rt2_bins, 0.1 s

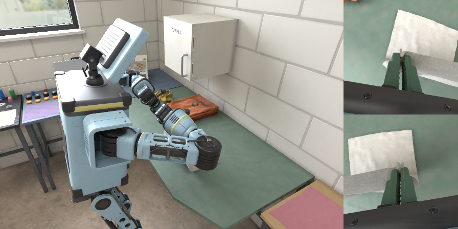R 394 -126 251, 58 1 -82, 0 -100 -1, 4. L 395 90 251, 57 0 -82, 0 -100 -1, 6. Base. Camera -110 -910 950, 40 75 -52, 88 -48 -1

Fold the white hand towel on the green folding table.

0 134 128 120 126 131 128 255 133 128 121 127 131 128 238 128 128 128
